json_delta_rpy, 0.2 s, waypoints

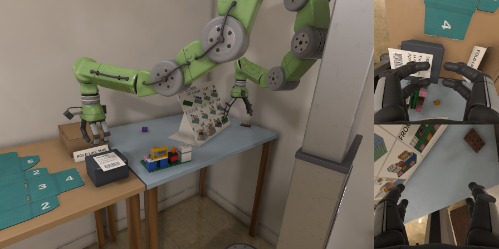R 386 -374 125, -1 0 -100, -60 -80 1, 126, tips 19 -72 147, 18 73 147, -18 73 147, -18 -72 147. L 541 366 123, -1 0 -100, 100 -4 -1, 23, tips 19 19 130, 18 -20 130, -18 -19 131, -18 19 131. Base. Camera -188 696 467, 62 -71 -34, -74 -67 3

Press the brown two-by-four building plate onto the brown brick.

{"right": {"position": {"x": -0.2, "y": -8.6, "z": -4.6}, "grip": 0.77, "thumb": {"thumb_x": 0.0, "thumb_y": 15.7, "thumb_z": -0.4}, "index": {"index_x": 0.0, "index_y": -18.8, "index_z": -0.7}, "middle": {"middle_x": 0.0, "middle_y": -18.8, "middle_z": -0.6}, "ring": {"ring_x": 0.0, "ring_y": 19.9, "ring_z": -0.8}}, "left": {"position": {"x": 0.3, "y": 0.0, "z": -0.3}, "thumb": {"thumb_x": 0.0, "thumb_y": 0.1, "thumb_z": 0.0}, "index": {"index_x": 0.0, "index_y": 0.5, "index_z": 0.1}, "middle": {"middle_x": 0.0, "middle_y": 0.2, "middle_z": -0.5}, "ring": {"ring_x": 0.0, "ring_y": 0.1, "ring_z": -0.7}}, "base": {"forward": -0.1, "left": -0.2, "turn_left": 0.0}}
